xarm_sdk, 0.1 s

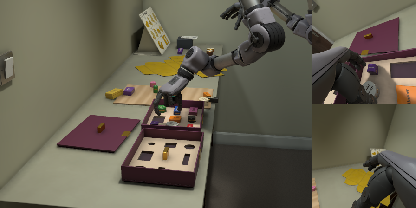R 430 -227 333, 38 42 -82, 92 -14 36, 96, tips 15 -12 123, 26 105 124, 5 106 125, -16 106 122, -40 102 103. L 147 357 88, 0 0 -100, -19 -98 0, 76, tips 15 -2 125, 25 -92 126, 5 -92 126, -11 -40 66, -27 -37 59. Base. Camera -1127 1328 676, 77 -55 -33, -58 -81 0
right.set_servo_cartesian([430.3, -227.0, 333.0, 156.7, -26.2, 92.5])
right.set_gripper_position(850)
right.move_thumb(15.0, -12.1, 123.1)
right.move_index(25.9, 105.4, 124.4)
right.move_middle(5.0, 106.3, 125.3)
right.move_ring(-16.1, 106.2, 121.7)
right.move_little(-39.7, 102.0, 103.2)
left.set_servo_cartesian([147.1, 356.9, 87.9, 180.0, -0.2, -11.2])
left.set_gripper_position(671)
left.move_thumb(14.7, -1.5, 124.6)
left.move_index(24.6, -92.3, 125.7)
left.move_middle(5.0, -92.3, 125.6)
left.move_ring(-11.3, -40.3, 65.8)
left.move_little(-27.0, -37.3, 59.0)
base.move(0.0, 0.0, 0.0)

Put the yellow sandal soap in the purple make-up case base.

right.set_servo_cartesian([431.3, -227.0, 333.5, 156.6, -26.2, 92.5])
left.set_servo_cartesian([198.5, 356.0, 93.9, 179.7, 0.8, -5.9])
left.set_gripper_position(781)
left.move_thumb(14.8, 4.8, 124.5)
left.move_index(25.2, -98.4, 125.7)
left.move_middle(5.0, -98.4, 125.6)
left.move_ring(-11.5, -40.2, 65.2)
left.move_little(-27.4, -37.7, 58.9)
